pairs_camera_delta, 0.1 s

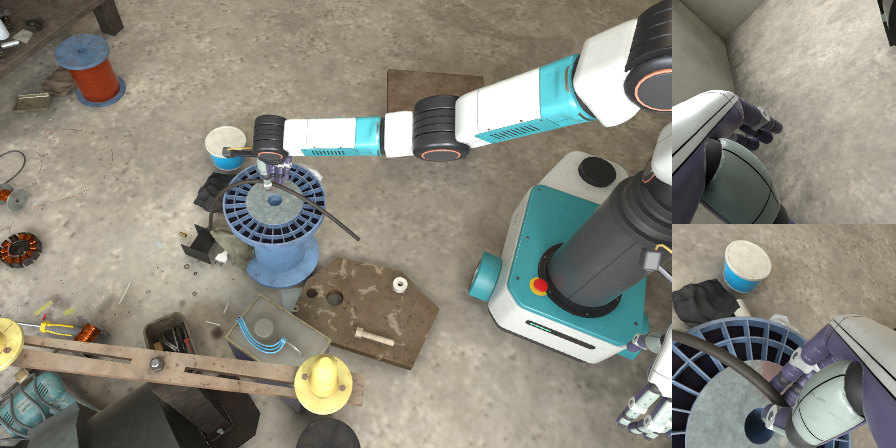R -160 -101 1104, -8 72 69, -5 -70 71, 6, tips 15 35 123, 22 57 122, 4 55 123, -13 50 120, -28 52 107. L 409 220 645, -5 53 85, 40 -77 50, 93, tips 15 10 122, 21 -103 119, 4 -105 123, -13 -106 119, -28 -102 98. Camera 1221, 5 -53 -85

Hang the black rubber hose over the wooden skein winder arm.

R: position x=-1 y=-1 z=-3 grip=-6 thumb thumb_x=+1 thumb_y=+14 thumb_z=-5 index index_x=-1 index_y=-6 index_z=-2 middle middle_x=+0 middle_y=-4 middle_z=-2 ring ring_x=+0 ring_y=+0 ring_z=+0 little little_x=+0 little_y=+0 little_z=+0 | L: position x=+0 y=-2 z=-4
